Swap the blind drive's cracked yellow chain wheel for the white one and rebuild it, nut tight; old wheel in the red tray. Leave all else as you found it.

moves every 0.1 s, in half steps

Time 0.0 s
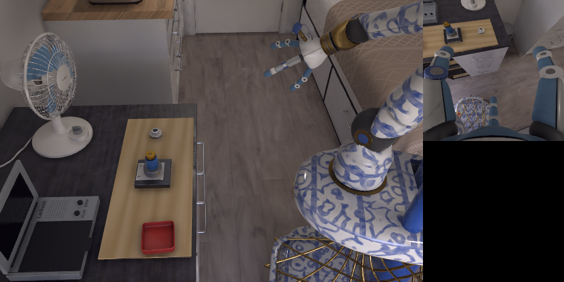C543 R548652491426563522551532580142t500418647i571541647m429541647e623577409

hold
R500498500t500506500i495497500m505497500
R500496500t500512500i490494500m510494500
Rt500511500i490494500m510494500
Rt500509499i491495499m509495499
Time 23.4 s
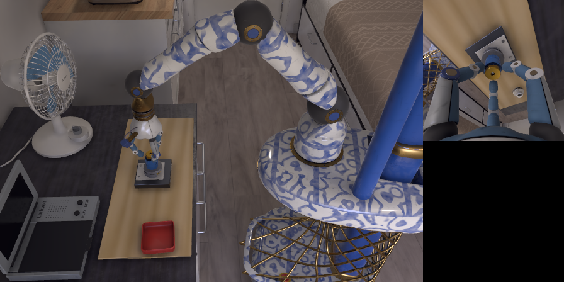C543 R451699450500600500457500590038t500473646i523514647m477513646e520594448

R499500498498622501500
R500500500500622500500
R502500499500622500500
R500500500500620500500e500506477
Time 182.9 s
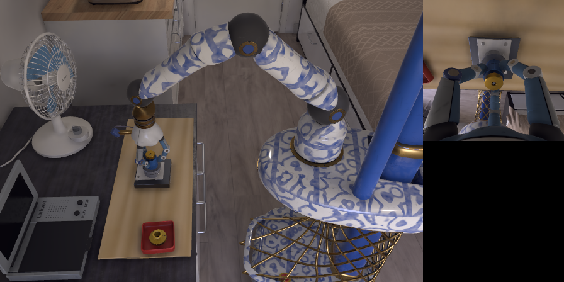C543 R451706450500600500546500589032t500477646i524507646m481515646e518598441

Rt500499500i500503500m498500500
R503502501500502500500t500498500i501503500m498501500
Rt500490500i506508500m492503500
Rt500482500i512512500m486506501
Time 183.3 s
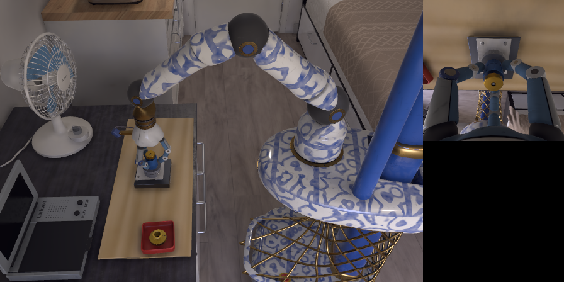C543 R451707450500600500547500588043t500470646i527513646m476516646e517598441

Rt500483501i512511501m485506501
Rt500490501
Ri503503500
hold
hold
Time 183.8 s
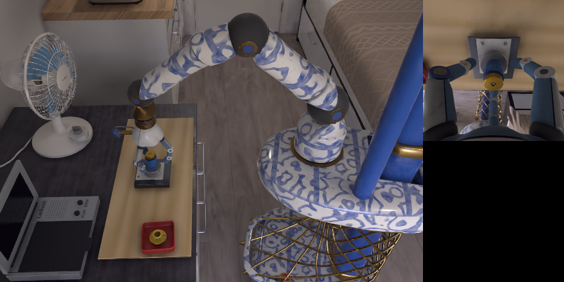C543 R451707450500600500547500588070t500457647i537521646m464522646e517598441

R500498500m499500500
R500490500
R500478500
R502462499500500506500
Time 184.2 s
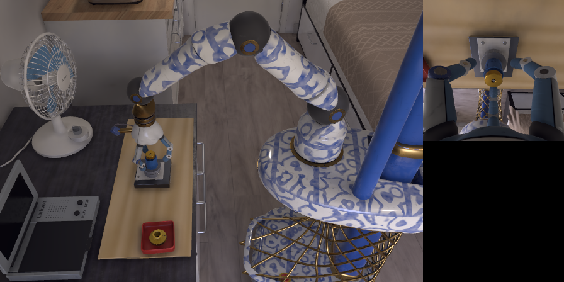C543 R451704450499600500547500588070t500457647i537522646m463521646e518597441

R502444499500500517500
R504434500500500523500
R504430500499500526500
R504432500500500528500
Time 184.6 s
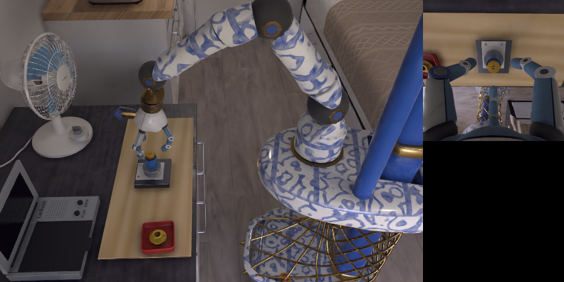C543 R451692450485599500546507588070t500457647i537522646m463521646e529588442

R509432501500500528500
R515432501500500528500
R520434501499500526500
R523440500501500525500
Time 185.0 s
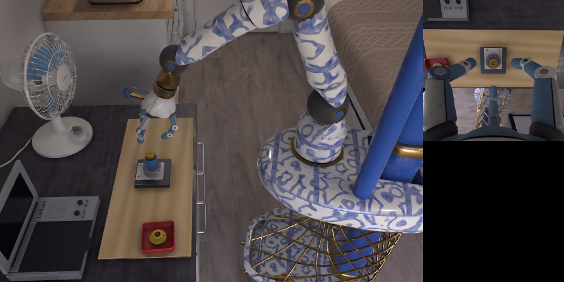C543 R454676450463593499543518588070t500457647i537522646m463521646e545578445

R528450500502500527500
R523466500500500528500
R515484501499500526500
R504496500499500526500
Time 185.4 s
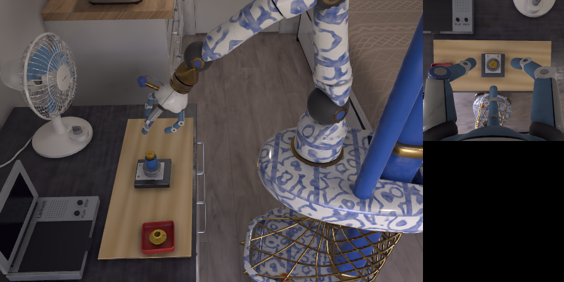C543 R457670450446584499539526588070t500457647i537522646m463521646e559574449

R502500499500500528500
R502500499500500522500
R502500499500500511500
R500502500
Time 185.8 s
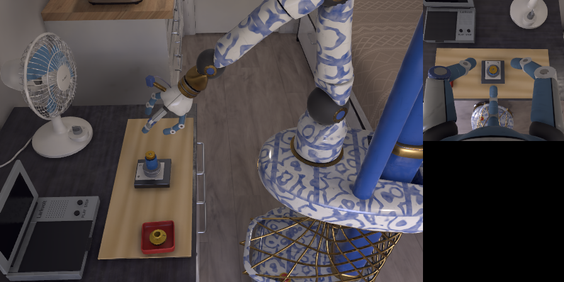C543 R457670450436577499535531588070t500457647i537522646m463521646e562573451

hold
hold
hold
hold
